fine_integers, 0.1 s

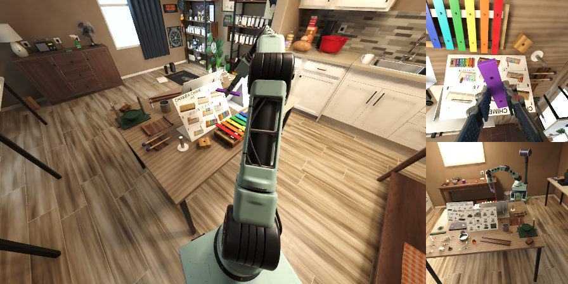R 638 -293 1139, 39 29 -87, -62 79 -1, 27. Base. Camera -7 102 1494, 64 -29 -71, -42 -91 0
63762,-29328,113885,-8680,24998,2124,2689,0,0,0

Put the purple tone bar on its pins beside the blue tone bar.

63800,-29366,113856,-8686,24984,2178,0,2635,-2730,-610
